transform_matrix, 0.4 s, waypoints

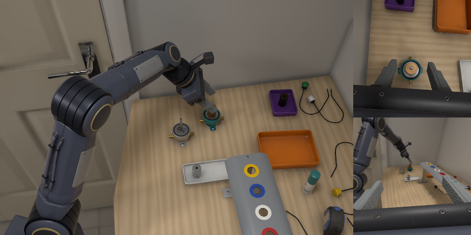R 379 -66 313, -5 99 -9, 98 6 17, 110. L 335 657 106, 55 19 -82, 32 -95 0, 56. Base. Camera 469 -49 999, -19 56 -81, 96 29 -3
right matrix: -0.176 0.983 -0.050 0.379 0.079 0.064 0.995 -0.066 0.981 0.171 -0.089 0.313; gripper: 0.110
left matrix: 0.772 0.323 0.547 0.335 0.263 -0.946 0.189 0.657 0.578 -0.003 -0.816 0.106; gripper: 0.056
base: 0.000 0.000 0.000

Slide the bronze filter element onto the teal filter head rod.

right matrix: -0.177 0.983 -0.049 0.380 0.078 0.064 0.995 -0.066 0.981 0.172 -0.088 0.313
left matrix: 0.774 0.323 0.544 0.295 0.264 -0.946 0.186 0.643 0.575 -0.001 -0.818 0.171; gripper: 0.069
